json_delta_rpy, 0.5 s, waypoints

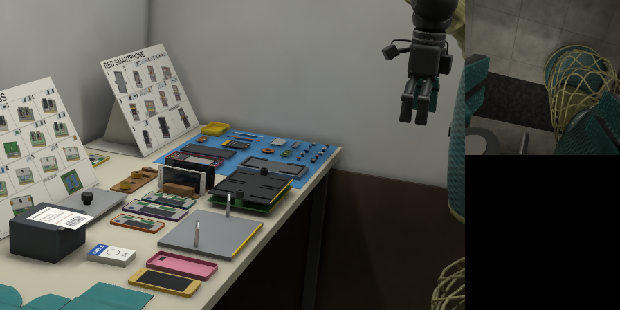R 236 372 1132, 0 0 -100, 0 -100 0, 112. Base. Camera 39 1914 1494, 34 -89 -30, -92 -37 7

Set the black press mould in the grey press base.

{"arm": {"position": {"x": -0.4, "y": -0.3, "z": 0.1}}, "base": {"forward": 38.2, "left": 1.2, "turn_left": 3.9}}
